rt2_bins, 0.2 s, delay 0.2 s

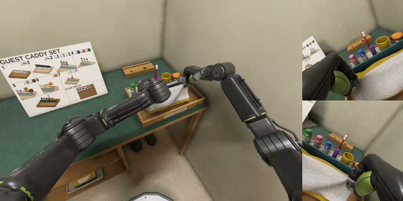R 645 -174 130, 16 23 -96, 88 41 25, 5, tips 14 30 124, 17 51 125, 3 50 127, -12 47 122, -28 49 110. L 566 -1 130, 26 -3 -97, -88 -42 -22, 2, tips 15 -31 124, 17 -47 124, 4 -47 126, -13 -47 122, -28 -49 110. Base. Head 0 48. Camera 103 -1 599, 67 0 -75, 0 -100 0

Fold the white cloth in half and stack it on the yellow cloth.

0 123 126 130 128 127 126 255 128 128 128 128 128 128 128 128 128 128 128 128 128 128 128 124 126 133 130 127 127 255 128 128 128 128 128 128 128 128 128 128 128 128 128 128 128 128 128 128 128 128
